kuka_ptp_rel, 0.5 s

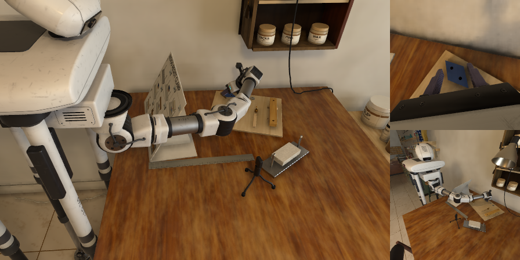R joints -12 81 -82 55 -66 67 -60, 687 553 842, -33 59 -74, 88 48 0, 56. Torso joints 584. Base. Camera 444 -659 1616, 4 76 -65, 100 -5 0

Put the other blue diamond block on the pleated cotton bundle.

PTP_REL {A1 -0.19, A2 -0.85, A3 -0.23, A4 -0.52, A5 -0.24, A6 -0.48, A7 -0.76}
